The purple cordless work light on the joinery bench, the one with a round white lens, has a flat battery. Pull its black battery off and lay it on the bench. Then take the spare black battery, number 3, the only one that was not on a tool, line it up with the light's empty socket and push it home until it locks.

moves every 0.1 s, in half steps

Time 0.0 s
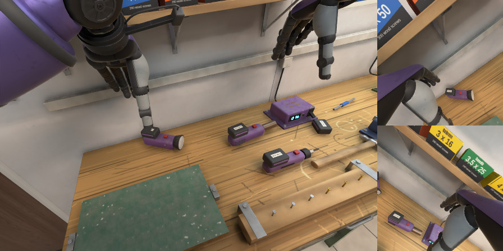C540 R590559400500600500469500595168t526482716i537682718m507683719r478684713l451681680e712534351 L460571371500600500531500405168t526519716i537318718m507317719r478316713l451319680e378536267

R500498497 L500498497
R500498497t512507502i500506498m500502500
Rt564546501i503526488m500516498r499507498l499501499
Rt601598477i507551469m500540492r498521493l495508495
Rt588641441i509559458m501560479r494551474l489517488
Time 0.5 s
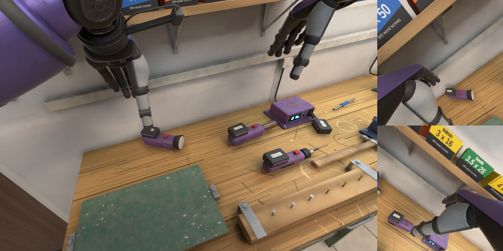C540 R590559400500600500470500595140t614548708i541716702m507713715r477699708l449682679e712534351 L460571371500600500531500405168t526519716i537318718m507317719r478316713l451319680e378536267

Rt517650418i507542467m501563465r493551471l482532473
Rt469607436i503520481m501535476r494542469l484528473
Rt467550470i501506493m500518484r497516486
Rt485511496i498497503l495511488
Rt497484513i488457533m498467521r501479517l497505494
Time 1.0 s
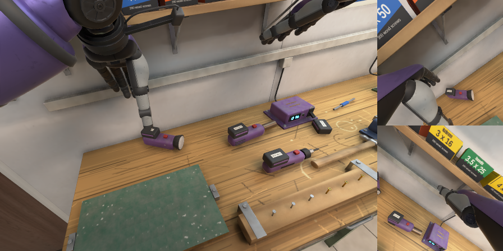C540 R590559400500600500470500595051t604677634i545745678m508764684r470748677l431713653e712534351 L460571371500600500531500405168t526519716i537318718m507317719r478316713l451319680e378536267

Rt487460522i483399550m499372530r504405534l503462524
Rt468437518i487359537m502323472r510339491l519388522
Rt447424498i495389511m505361421r511355430l528361469
Rt450437488i500441496m504441421r509422409l522403426
Rt471466489i501483496l513466434
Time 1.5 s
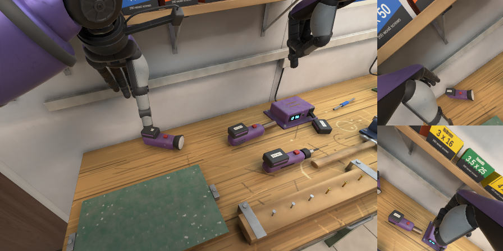C540 R590559400501600500469501595000t546585646i529594721m511577635r482571625l459568619e711534351 L460571371500600500531500405168t526519716i537318718m507317719r478316713l451319680e378536267

Rt489489495i500495499m500499491l505498473
Rt495495496r500500495l502500493
Ri500497499
Ri501496499 Li502500500m501500500r500518502l500504502
Li503500500m502500500r501572489l503539511
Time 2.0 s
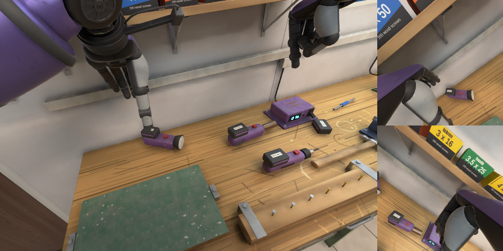C540 R590559400500600500469500595000t537577640i529588719m511576630r482570616l461567605e712534351 L460571371500600500531500405168t526519716i538318718m508317719r478327714l451322682e378536267

Li504500500m503500500r503603448l510593493
Ri500496499 Lm503500500r504588407l513606444
Lr503540419l507565419
Lr502507457l502518439
Ll500499473
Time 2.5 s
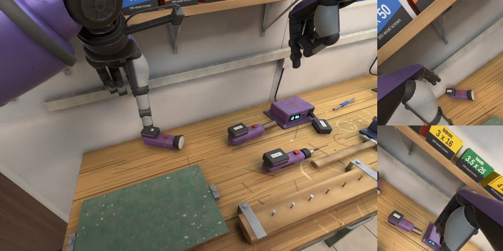C540 R590559400500600500469500595000t537577640i530584718m511576630r482570616l461567605e712534351 L460570371500600500531500405168t526519716i541318718m511317719r482430618l461432611e378536267

Lt500499500i500502501m500501500r501500496l502500492
R493502495501500502500 L502502499500502500500t500491502i500512501m500509500r500500498l501500494
R482510494505500503500 L504508502500504500500t500486502i500515501m500512500l501499497
R465524490508498506500 L504518507501506502500t500486501m500512500
R449536488512498508500 L505526512500510503500i501510499m500512500
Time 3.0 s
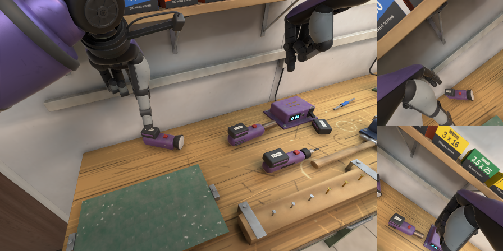C540 R584563399497600504469495595000t537577640i530584718m511576630r482570616l461567605e711536351 L460573372498600500528500404148t526506718i541333720m511330719r483430616l463431604e378537267

R433546485515498511500 L506536516500514503500i501511500m500512500
R425550484516498513500 L508542519500516503500i500512500m500512500
R421554483516496513500e466538525 L508550522501518504500t500498498i500513500m500512500
R421556483517496514500 L510554525501520504500t500490500i500512500m500512500
R421556483517496514500 L509554526501520504500t500488500i500512500m500512500
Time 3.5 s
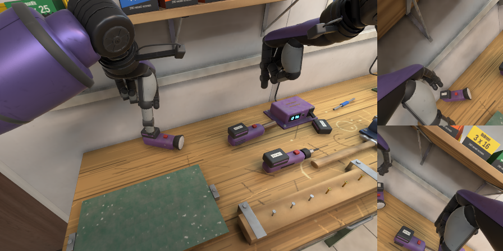C540 R563576397487597519469478592000t537577640i530584718m511576630r482570616l461567605e704543357 L462586379494600498511499401119t527496718i542353719m511350719r483430616l463431604e379543269

R421556483516494516500 L510554525503520503500t500488500i500505500m500512500
R419556484516494516500e455558524 L510554525505520503500t500489500i500505500m500505500
R421558483518494516500e454560523 L510556525504518505500t500489500i500504500m500505500e505538509
R419558481518494516500e451566522 L508556525504518505500t500489500m500503500e508534509
R421556483517494517500e450570518 L509552526505520503500t500498500r500500499
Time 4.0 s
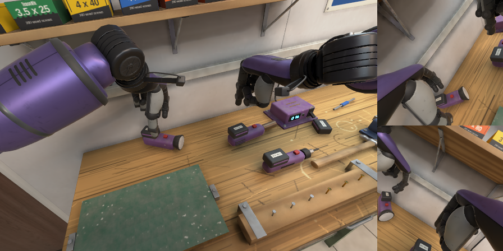C540 R541591394474591533469460586000t537577640i530584718m511576630r482570616l461567605e692556363 L464601386488599499492498400092t527479718i541361719m511360719r483430616l463431604e380550271

R420558485516494516500e446574516 L509554524504520502500t500487499i499508499m500509498r500499496l500500497
R419560484517494514500e446580513 L508554525504520502500t500499500i500501500m500501500r499500500l500501500
R419560484517494514500e444580510 L508554525505518503500t500486499i500505500m500506499r500499498l500500498
R420558485518494516500e447580505 L509550524505518503500t500502500i501495500m500496501r500500502l500500502
R425556484517492514500e450580500 L508544516505516503500t500502500i500497500
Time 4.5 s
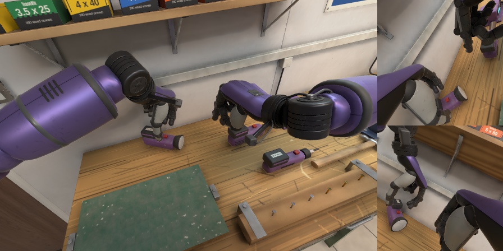C540 R519606392462581545470444577000t537577640i530584718m511576630r482570616l461567605e676573367 L466616393484599502473498404081t527471717i542364719m511364719r483429614l462432603e381557273

R432552486514494514500e456572497 L507536515506514501500
R447542489512494511500e468556496 L505526512506510501500
R462528492509496508500e481542495 L504516507503506500500l501500500
R479512497505496506500 L504508502
R493504498
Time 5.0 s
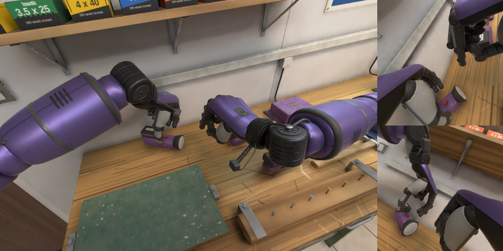C540 R508614391455574550472435571000t537577640i530584718m511576630r482570616l461567605e667585366 L467621396483598505467499406087t526475718i541361719m511362719r483429615l463432604e382561273

L500498497503500500500
R502498499
hold
hold
hold
